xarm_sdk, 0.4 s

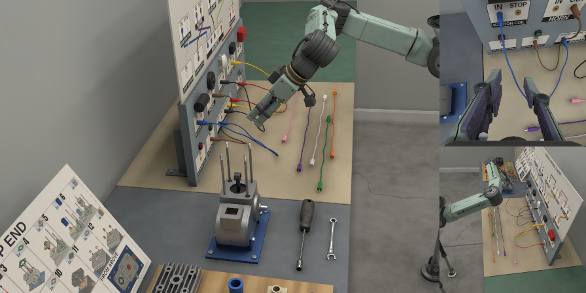R 728 351 202, 63 -9 -77, -14 -99 -1, 34. Base. Camera 513 1501 812, 24 -82 -52, -97 -23 -8
arm.set_servo_cartesian([727.9, 351.1, 201.5, -179.6, -39.6, -8.5])
arm.set_gripper_position(239)
base.move(0.0, 0.0, 0.0)

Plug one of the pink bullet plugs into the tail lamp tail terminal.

arm.set_servo_cartesian([679.0, 260.4, 190.1, -179.9, -31.6, -24.5])
